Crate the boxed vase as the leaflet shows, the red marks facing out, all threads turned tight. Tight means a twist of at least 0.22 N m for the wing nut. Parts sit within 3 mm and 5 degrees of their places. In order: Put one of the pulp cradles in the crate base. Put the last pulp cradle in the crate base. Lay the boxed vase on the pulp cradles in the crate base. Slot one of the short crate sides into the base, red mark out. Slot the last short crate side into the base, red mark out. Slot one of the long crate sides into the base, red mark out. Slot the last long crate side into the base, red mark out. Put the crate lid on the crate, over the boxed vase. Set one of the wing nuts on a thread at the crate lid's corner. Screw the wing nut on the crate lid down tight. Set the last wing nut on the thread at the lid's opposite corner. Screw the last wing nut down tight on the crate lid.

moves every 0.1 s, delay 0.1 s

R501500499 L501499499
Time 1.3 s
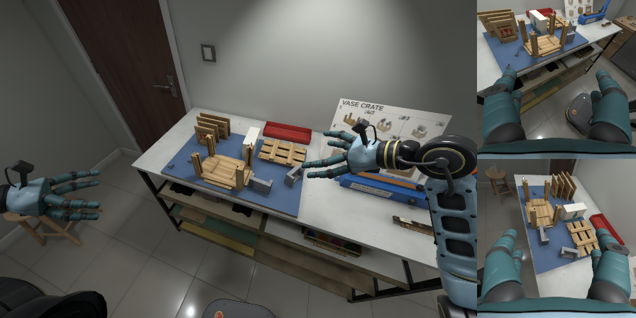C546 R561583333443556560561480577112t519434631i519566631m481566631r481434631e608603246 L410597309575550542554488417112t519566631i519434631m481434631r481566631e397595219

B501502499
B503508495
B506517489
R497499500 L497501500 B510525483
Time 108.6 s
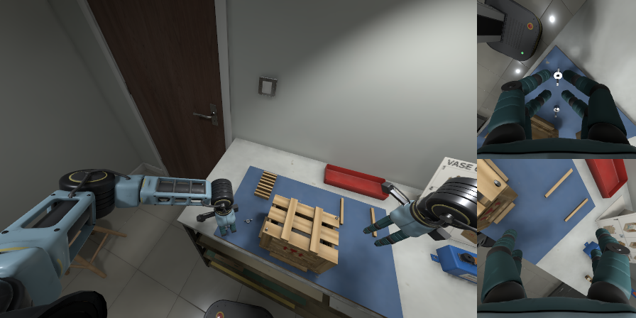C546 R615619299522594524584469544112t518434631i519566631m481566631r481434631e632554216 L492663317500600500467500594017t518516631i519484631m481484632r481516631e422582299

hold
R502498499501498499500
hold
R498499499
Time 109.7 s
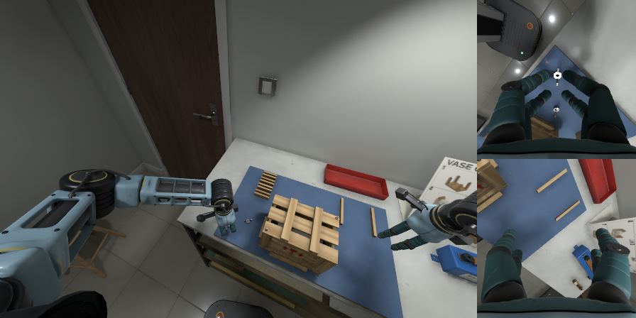C546 R621619298523593530579464551112t518434631i519566631m481566631r481434631e631551211 L492663317500600500467499594017t518516631i519484631m481484632r481516631e422582299

R498500499
hold
hold
R499499499
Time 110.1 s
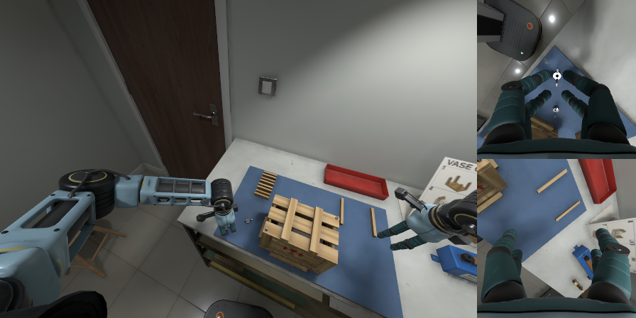C546 R621619298523593530579464551112t518434631i519566631m481566631r481434631e631552211 L491663317500600500467499594017t518516631i519484631m481484632r481516631e422582299

L498504499500502500500
L498511499500504500500
L497517500500505500500
L498519500
L498515500
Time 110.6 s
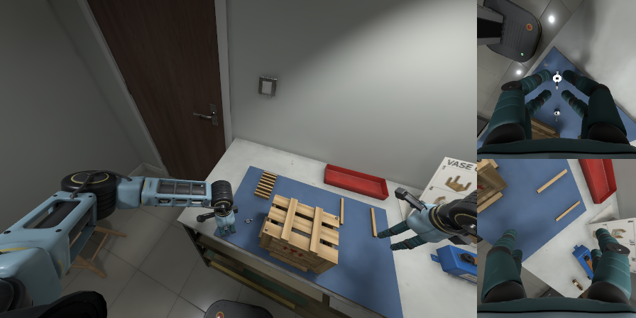C546 R621619298523593530579464551112t518434631i519566631m481566631r481434631e631552211 L491666317499600500470500595017t518516631i519484631m481484632r481516631e423583298

hold
hold
L499500499
hold
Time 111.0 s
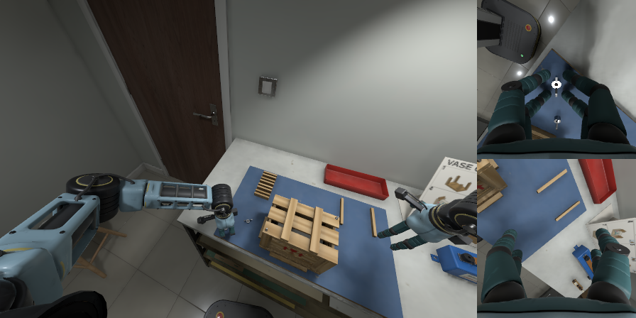C546 R621619298523593530579464551112t518434631i519566631m481566631r481434631e631552211 L491670317500600500472500596017t518516631i519484631m481484632r481516631e423585298

hold
Lt500495500i500505500m500506500r500495500
hold
Lt500495500i500505500m500506500r500495500
Lt500494500i500505500m500506500r500495500
Lt500495500i500505500m500506500r500495500
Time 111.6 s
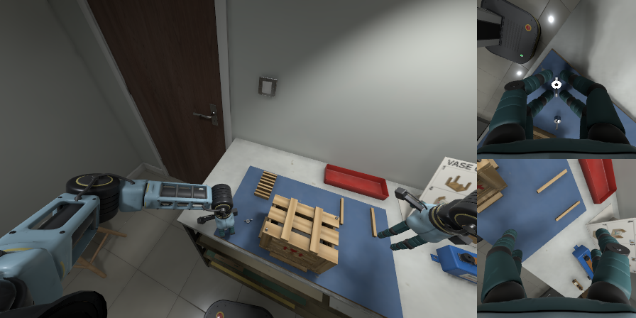C546 R621619298523593530579464551112t518434631i519566631m481566631r481434631e631552211 L491670317500600500472500596008t518512631i519488631m481489632r481512631e423585298

Lt500494500i500505500m500506500r500495500
L500493498i500505500m500502500r500497500
L502482498t500496498i500505497m500506497r500494497e499490505
L509468495500501500500t500492495i500513493m500514492r500487493
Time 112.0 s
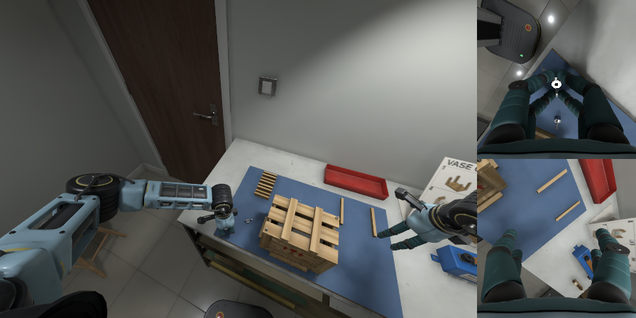C546 R621619298523593530579464551112t518434631i519566631m481566631r481434631e631552211 L491670317500600500472500596000t518507632i519491632m481492632r481509632e423585298

L519457491500502500500t500488493i500519489m500520488r500480489
L528449486499503500500i500519490m500520489
L534446483499503500500
L537446482500503500500
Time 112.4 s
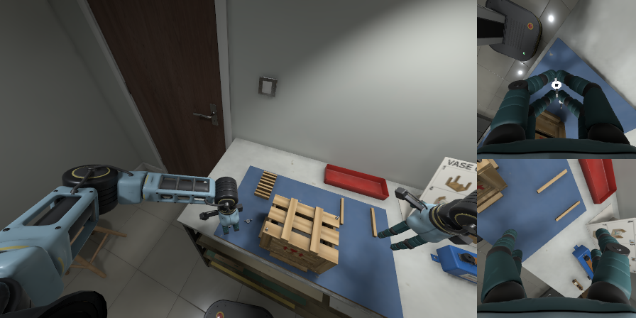C546 R621619298523593530579464551112t518434631i519566631m481566631r481434631e631551211 L497657315500600501473499596000t518506630i519492631m481494631r481508631e425580301

L538447481500504500500
L540448481500504500500
L540449480499504500500
L540454480499504500500
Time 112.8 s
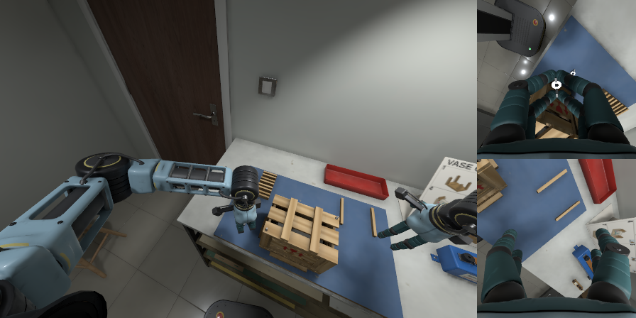C546 R621619298523593530579464551112t518434631i519566631m481566631r481434631e631552211 L512636308500600501478499597000t518506630i519492631m481494631r481508631e437573306

L539463481499504500500
L532479484
L521499489500502499500
L509510494
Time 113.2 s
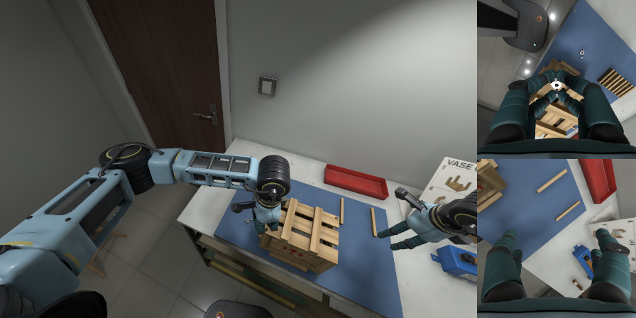C546 R620619298523593530579464551112t518434631i519566631m481566631r481434631e631552211 L523625303499600500482500598000t518506630i519492631m481494631r481508631e447571308

L502511498
hold
L499502499
hold
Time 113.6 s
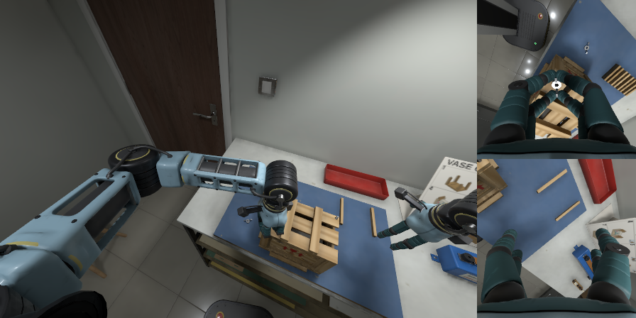C546 R620619298523593530579464551112t518434631i519566631m481566631r481434631e631552211 L526628302500600500482500598000t518506630i519492631m481494631r481508631e450572307

hold
hold
hold
hold
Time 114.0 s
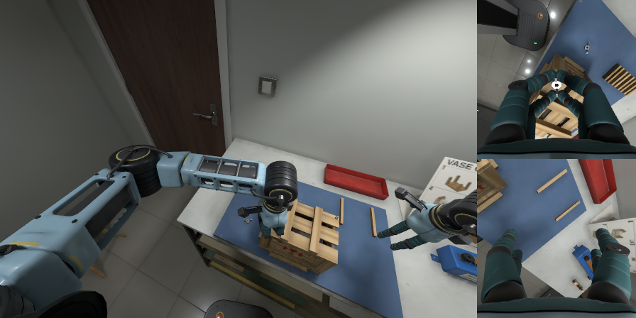C546 R620619298523593530579464551112t518434631i519566631m481566631r481434631e631552211 L526628302500600500482500598000t518506630i519492631m481494631r481508631e450572307

L497500499
L497501499
L496503499
L497505499
L498506499
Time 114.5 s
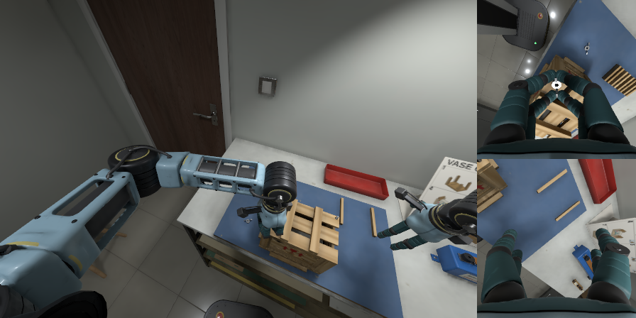C546 R620619298523593530579464551112t518434631i519566631m481566631r481434631e631552211 L526629302500600500482500598000t518506630i519492631m481494631r481508631e449572307

L498507499
L499507499
L498508499
L499497499
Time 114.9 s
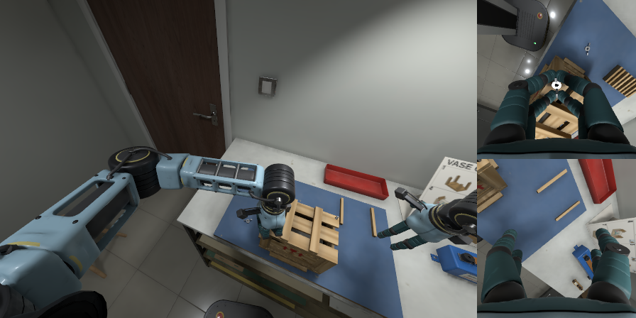C546 R620619298523593530579464551112t518434631i519566631m481566631r481434631e631552211 L526632302500600500482500598000t518506630i519492631m481494631r481508631e449574307

hold
hold
hold
hold
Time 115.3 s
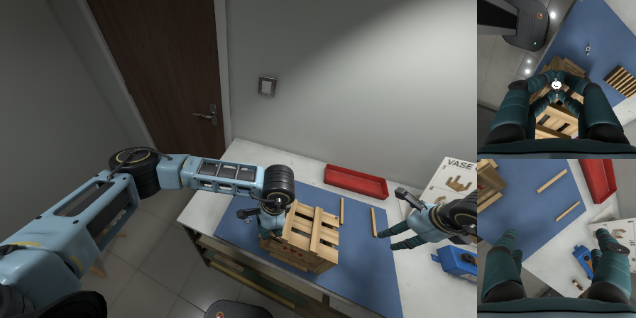C546 R620619298523593530579465551112t518434631i519566631m481566631r481434631e631551210 L526631302500600500482500598000t518506630i519492631m481494631r481508631e449573307

Lt500490496i500519490r500480489
hold
L499501500
hold
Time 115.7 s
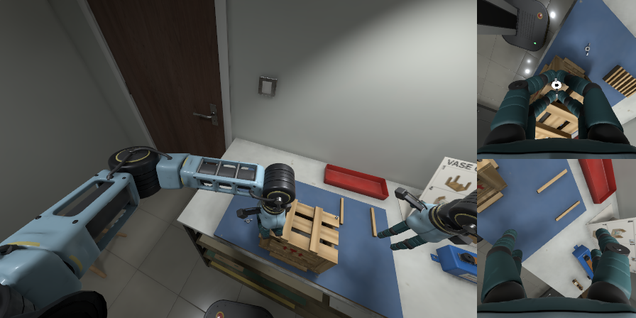C546 R620619298523593530579464551112t518434631i519566631m481566631r481434631e631552211 L526630302500600500482500598000t519506631i519493631m481494631r481508631e449573307

L498501499
L497500498
L497501498
L499501498
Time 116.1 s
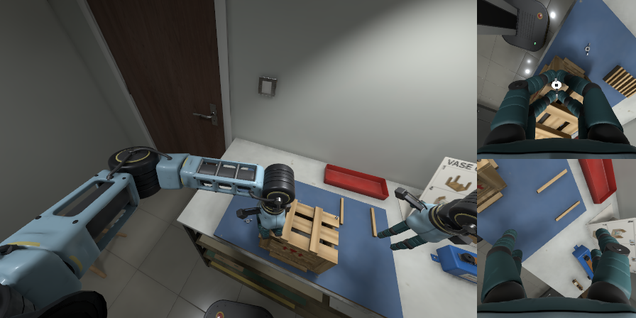C546 R620619298523593530579464551112t518434631i519566631m481566631r481434631e631552211 L525631302500600500482500598000t519506631i519493631m481494631r481508631e449573307

hold
L500500499
hold
L499501500
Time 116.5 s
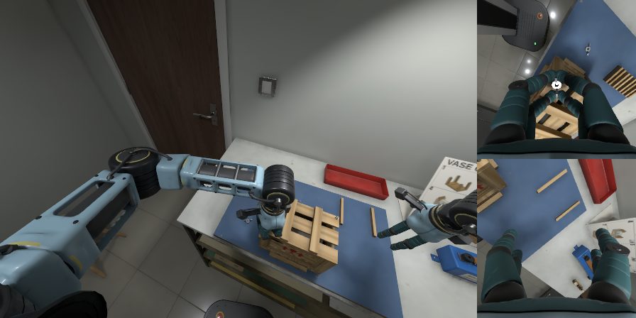C546 R620619298523593530579464551112t518434631i519566631m481566631r481434631e631552211 L526631302500600500482500598000t519506631i519493631m481494631r481508631e449573307

hold
L498501499
hold
hold
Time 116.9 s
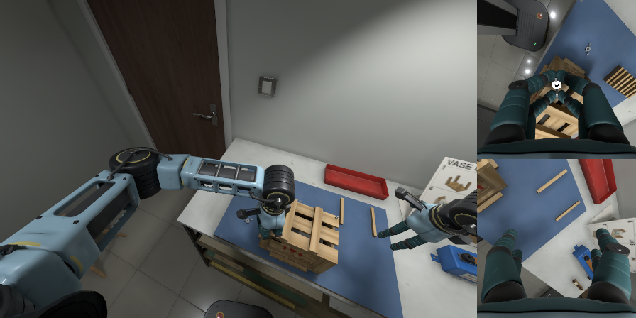C546 R620619298523593530579464551112t518434631i519566631m481566631r481434631e631552211 L526632302500600500482500598000t519506631i519493631m481494631r481508631e449573307

hold
L499500499500519500500
L499500499500539500500
L499500499501554500500
L498500499501558500500
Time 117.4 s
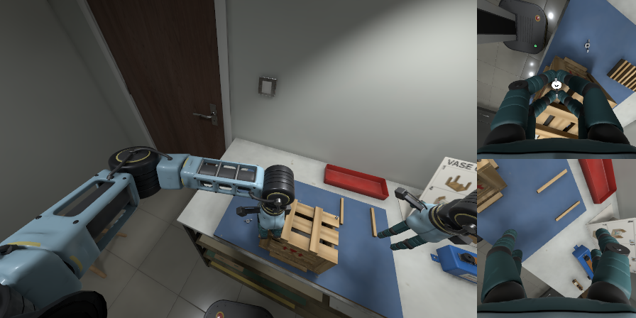C546 R620619298523593530579464551112t518434631i519566631m481566631r481434631e631552211 L526632302500600500509500600000t519506631i519493631m481494631r481508631e449572307

L498499499501558500500
L499498499500559500500
L498499498500559500500
L498499498500556500500
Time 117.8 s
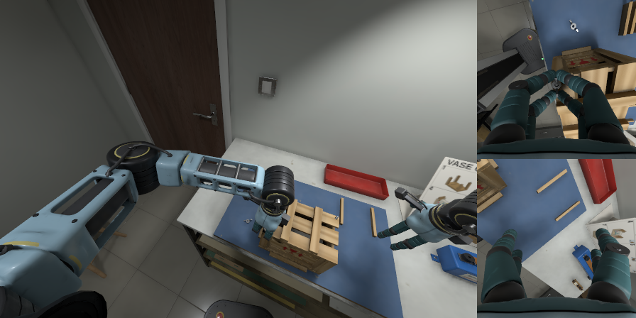C546 R620619298523593530579464551112t518434631i519566631m481566631r481434631e631551210 L526632302500600500571500571000t519506631i519493631m481494631r481508631e450569308

L498499498500539499500
L498498498500521500500t499490495i501518490m501518490r501480489
hold
hold
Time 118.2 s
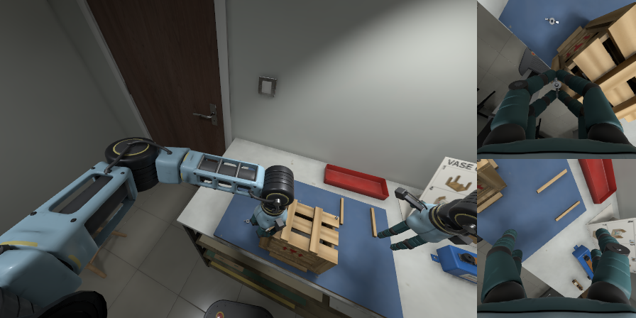C546 R620619298523593530579464551112t518434631i519566631m481566631r481434631e631551210 L525632302500600500593500536000t519506631i519493631m481494631r481508631e449568308

hold
Lt500492496i501514493m501514493r501485492
Lt500497499i500505498m500505498r500495498
L498497498t500501500i500499500m500499500r500501500
L499496499t500503500i500497500m500497500r500503500
L499494499t500505500i500495500m500495500r500504500
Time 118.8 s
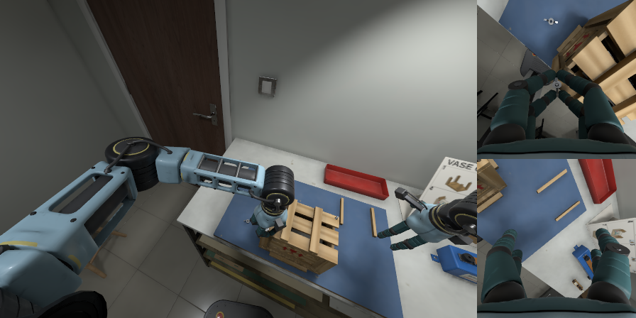C546 R620619298523593530579464551112t518434631i519566631m481566631r481434631e631551210 L525632302500600500594500534002t518508631i519491631m481493631r481511632e450568308

L499492499t500507499i500493499m500492499r500506499
L498491499t500506500i500495500m500493500r500504500
L498491499t500503500i500498500m500496500r500502500
hold
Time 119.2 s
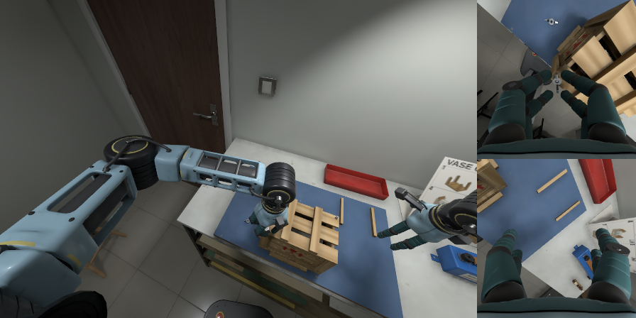C546 R620619298523593530579464551112t518434631i519566631m481566631r481434631e631552211 L525629302500600500594500534013t518514631i519485631m481486631r481515631e450567309

hold
hold
L499499499
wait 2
L507497501508500502500t500495500i500504500m500505500r500495500
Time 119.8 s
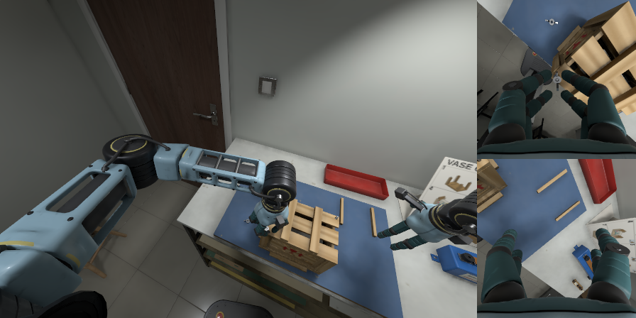C546 R620619298523593530579464551112t518434631i519566631m481566631r481434631e631552211 L525628302500600500594500534013t518515631i519486631m481486631r481515631e450566309

L514494504515500504500
L517493506520500506500t500495500i500504500m500505500r500495500
L515495508521500507500t500495500i500504500m500505500r500495500
L509498511522500508500t500495500i500504500m500505500r500495500
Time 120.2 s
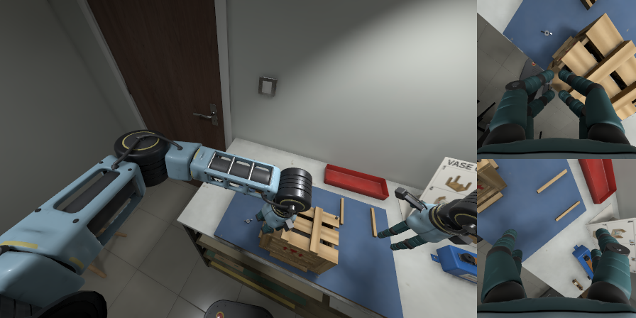C546 R620619298523593530579464551112t518434631i519566631m481566631r481434631e631552211 L530626304493598519594500534003t518509631i519490631m481491631r481510631e459562308

L504501511521500508500t500495500i500504500m500505500r500495500
L501506508520500507500i500504500r500496500
L500509501517500505500t500498499i500503499m500503499r500497499
L498508489512496504500t500496498i500506498m500507497r500493497
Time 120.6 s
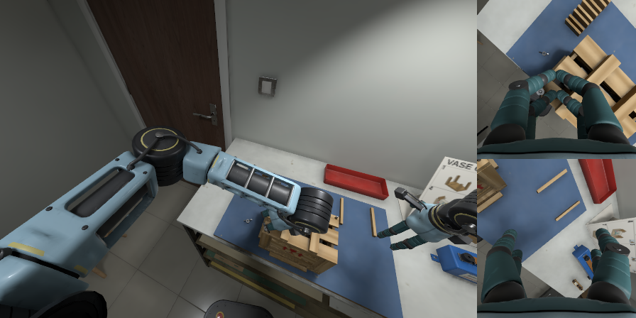C546 R620619298523593530579464551112t518434631i519566631m481566631r481434631e631552211 L532627308485591539594500534000t518506632i519492631m481493632r481507632e467560307

L494504478506491502500
L483501472502487501500
L472500474500486500500e495499502
L464500484500486500500e486493506
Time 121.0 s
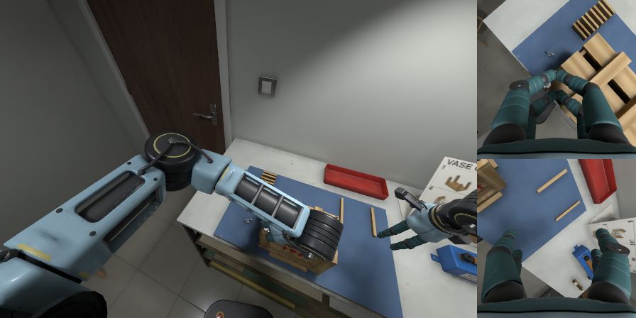C546 R620619298523593530579465551112t518434631i519566631m481566631r481434631e630552211 L529629302479587544590500544000t518505631i519493631m481495631r481507632e471561305

L463500497500486500500m500504498e483490507
L470500511499486500500
L480500521499485501500r500493497
L496500528500485501500
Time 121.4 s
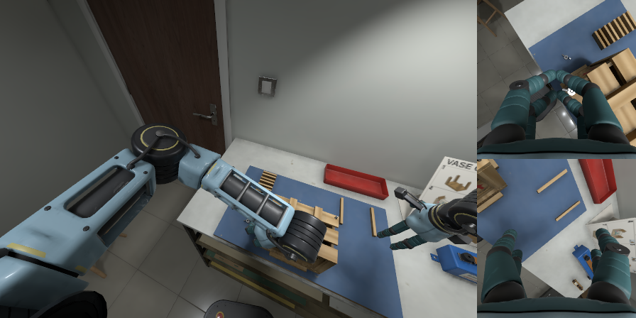C546 R620618298523593530579464551112t518434631i519566631m481566631r481434631e631552211 L517629302472588539580500560000t518505631i519493631m481494631r481506631e465559307

L510500530500485501500r500495498
L522501525500486500500
L528501517500486500500m500506497r500498498
L529500501501487500500t500497499i500504498r500497498
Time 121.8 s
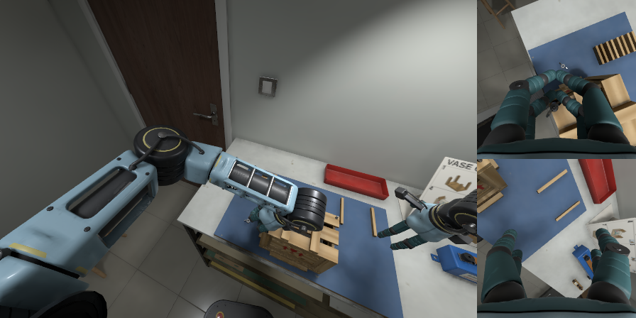C546 R621618298523593530579464551112t518434631i519566631m481566631r481434631e631552211 L522629310465587533570501571000t518505631i519493631m481493632r481505631e468560307

L524499487501487499500
L514499474501486499500
L503500466500486499500
L489501464500486500500m500504498e504499498
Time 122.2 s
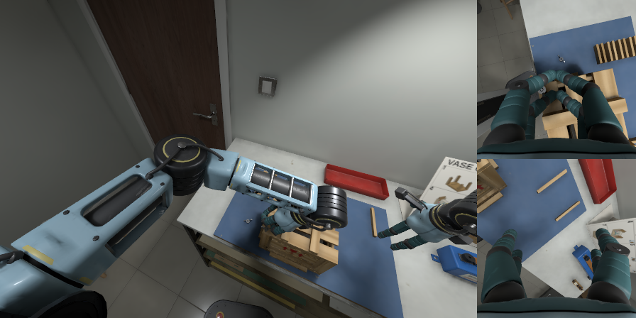C546 R620618298523593530579464551112t518434631i519566631m481566631r481434631e631551210 L529629306460587528557500582000t518505631i519492631m481494630r481507631e477562302

L478500467500486500500e493493504
L470500480500486500500r500496498e486488508
L467500493500486500500t500498498e481486510
L471500509499486500500i500504498
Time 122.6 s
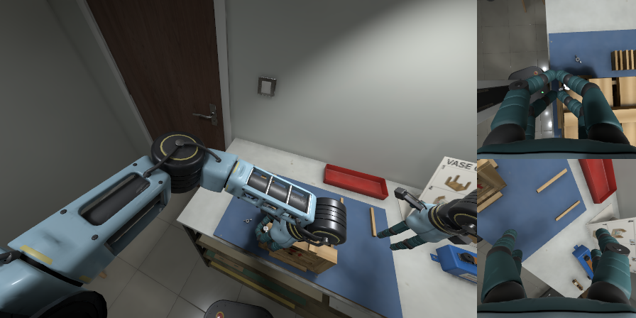C546 R620619298523593530579465551112t518434631i519566631m481566631r481434631e630552211 L521629297456588521541499591000t518505631i519492631m481495630r481508631e473560304

L479500520500485501500r500495498
L493499530500485501500t500498499
L505500535500486501500m500504498
L516501530500486500500r500498499
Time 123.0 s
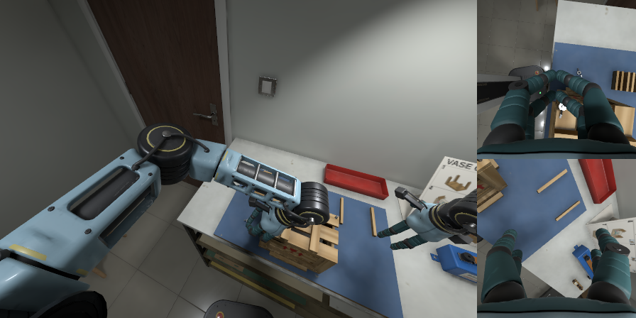C546 R620618299523593530579464551112t518434631i519566631m481566631r481434631e631552211 L517629305453587512525500597000t518506630i519493631m481493631r481505630e471558306

L524501518500486500500r500498499
L527500501500486499500
L525499487501486499500m500505498
L518500472501486499500
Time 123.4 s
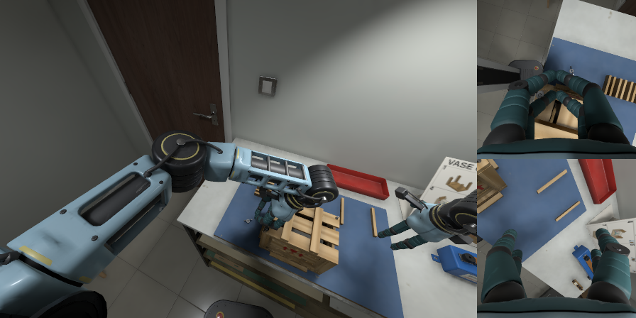C546 R620618298523593530579464551112t518434631i519566631m481566631r481434631e631551210 L524629309451587504510501599000t518506630i519493631m481494630r481506630e476560303

L509500462501486500500
L495500462500486500500i500503498
L483500468500486500500m500502499
L474500482500486500500
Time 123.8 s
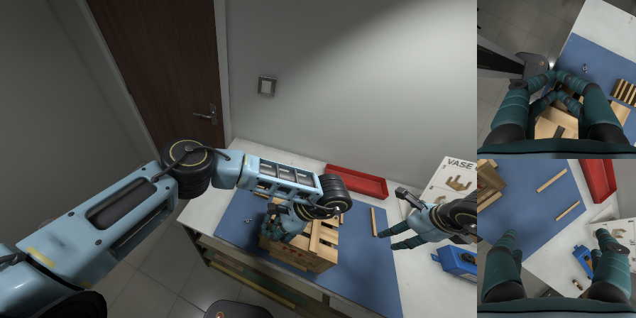C546 R620618298523593530579465551112t518434631i519566631m481566631r481434631e630551211 L527629298451587497494500600000t518506630i519493630m481494630r481508631e479562301

L470500494499486500500e475496512
L472500510499486500500i500503499e477491511
L477500523499486500500e480490509
L487501532500486500500
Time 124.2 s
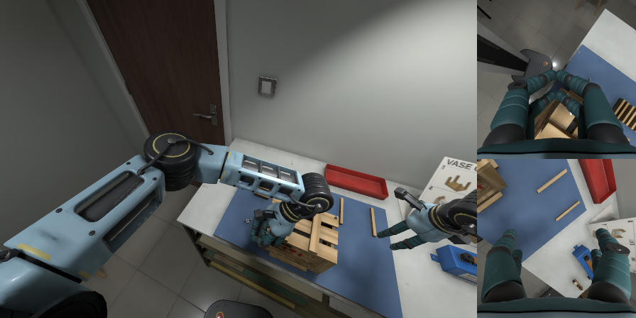C546 R620619298523593530579464551112t518434631i519566631m481566631r481434631e631552211 L518630296453588489478500597000t518506630i519492630m481492630r481505629e471562305

L498500535500485500500
L511500527500486500500
L521500516500486500500r500498499
L528500500501486500500
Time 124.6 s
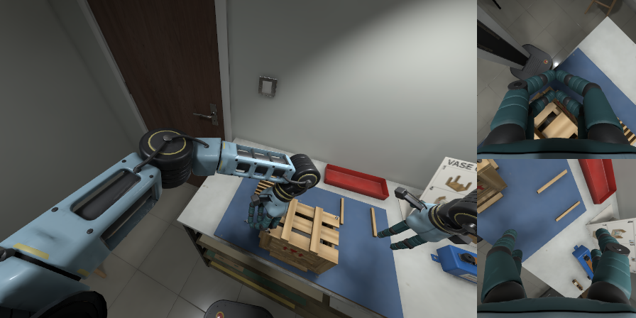C546 R621618298523593530579464551112t518434631i519566631m481566631r481434631e631552211 L519629306455587481461501592000t518505630i519492630m481492631r481506630e470561305

L530500486501486500500
L525500473501486500500
L516500466500486500500
L501500465500486500500
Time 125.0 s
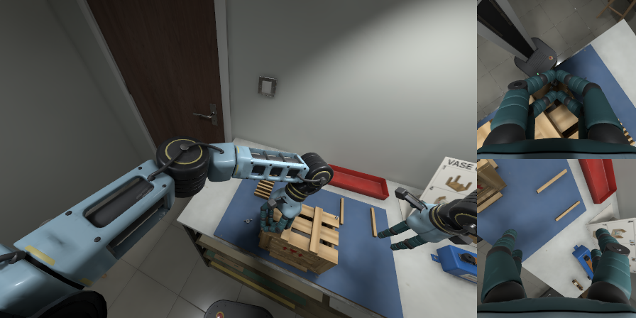C546 R620619298523593530579465551112t518434631i519566631m481566631r481434631e630551210 L528630302458587474447500585000t518505630i519492630m481494630r481507630e477563302

L487500470500486499500
L476499481500486499500
L470499493499486500500
L468499509499486500500i500504499
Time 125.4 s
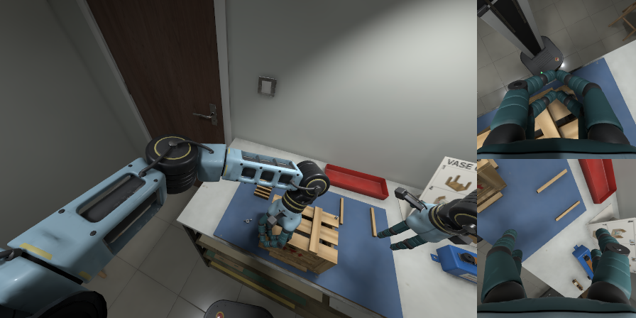C546 R620618298523593530579464551112t518434631i519566631m481566631r481434631e630552211 L525630293464588468433500575000t518505630i519492630m481493630r481506630e471563304

L470500522499485501500
L481501530500485500500
L495501531500486500500
L511500525500486500500r500498499
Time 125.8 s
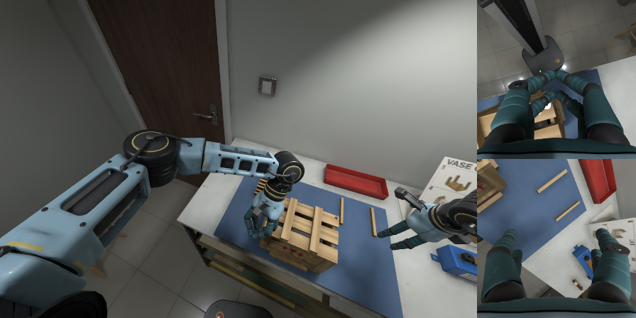C546 R620618298523593530579464551112t518434631i519566631m481566631r481434631e631552211 L517630300470587462421500562000t518505630i519492631m481492631r481506630e461563308

L519500517500487501500
L515499509500490500500
L505496503502495499500
L496491499508498496500
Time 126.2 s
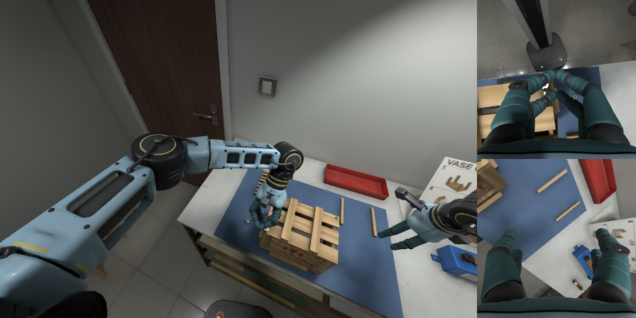C546 R621619298523593530579465551112t518434631i519566631m481566631r481434631e631552211 L522629305475587458414500550000t518505630i519492631m481494630r481507630e464564307

L492487496513500493500
L492488495511500493500
L495493496
hold
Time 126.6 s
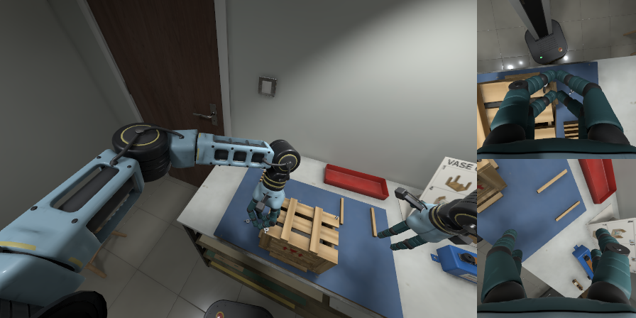C546 R620618298523593530578464551112t518434631i519566631m481566631r481434631e631551211 L520626305481593468413500550000t518505630i519492631m481494630r481507630e458560309

hold
hold
hold
L501500492502500499500t500499499i500502498m500501499r500498499
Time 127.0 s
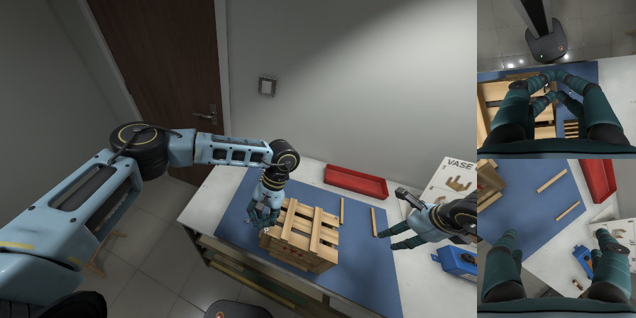C546 R620619298523593530579465551112t518434631i519566631m481566631r481434631e631551210 L520626305482593469413500550000t518505630i519492631m481494630r481507630e456559309

L504500485504500497500t500504500i500497499m500496500r500504500
L506501480506500496500t500510501i500492500m500490501r500510501
L507501480506500496500t500511501i500491501m500489501r500511501
L505505485t500507501i500493501m500492501r500508501
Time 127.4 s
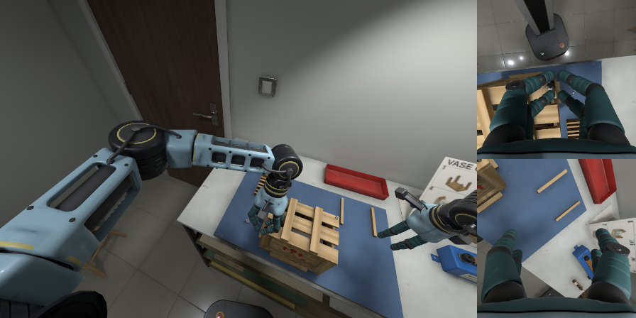C546 R620618298523593530579464551112t518434631i519566631m481566631r481434631e631551211 L523626300485595474413500550011t518513631i519487630m481486631r481514631e456558309

L502508492i500497501r500503501
L500511497m500499500
L499510499m500501500
L499507499t500499500i500501500r500499500
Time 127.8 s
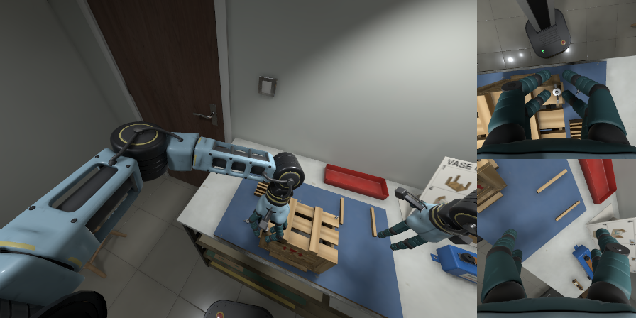C546 R620619298523593530579464551112t518434631i519566631m481566631r481434631e631552211 L524629298486596476413500550016t518516631i519484631m481483631r481517631e456559309

L498504499
Lm500501500
Lr500499500
L499500499m500501500r500498500
Lm500501500
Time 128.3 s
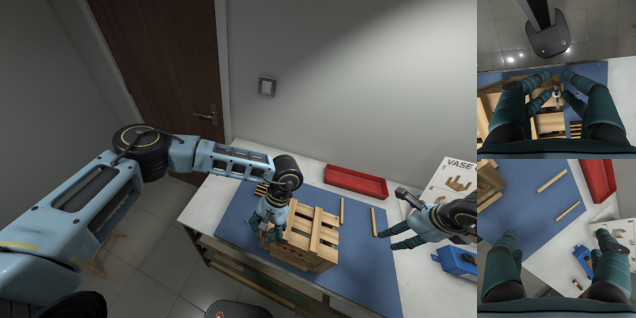C546 R620618298523593530579464551112t518434631i519566631m481566631r481434631e631552211 L524631298486596476413500550015t518515631i519485631m481484631r481515631e457560309

L499500499
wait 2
L497500500501512500500
L496500501501525500500
L495500503501543500500
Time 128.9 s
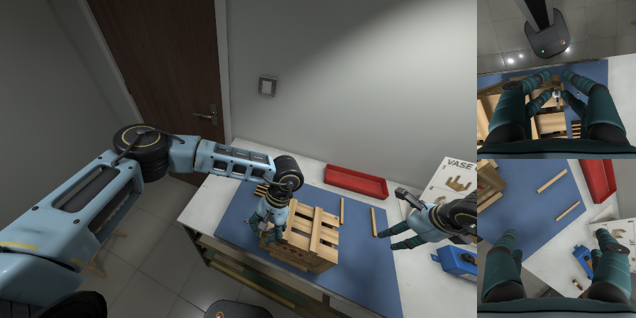C546 R620618298523593530579464551112t518434631i519566631m481566631r481434631e631551211 L523631298483596478420500559015t518515631i519485631m481485631r481515631e458560308

L495500504500557500500
L496500505500565500500
L496500506500568500500
L498499507501569500500
